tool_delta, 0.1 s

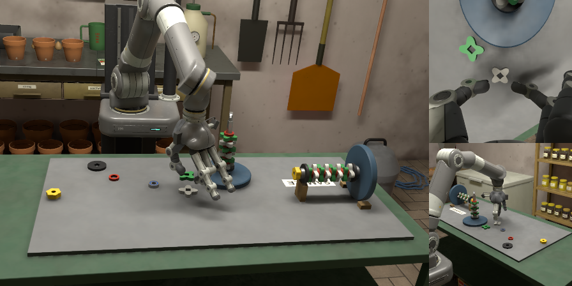R -10 652 1187, 0 100 0, 74 0 -67, 41, tips 0 -33 158, 30 124 157, 0 31 160, -30 124 157. Base. Camera 713, 4 41 91, 100 -9 0

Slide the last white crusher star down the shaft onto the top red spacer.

R500500516t500500500i500500500m500499500r500500500 B500500500
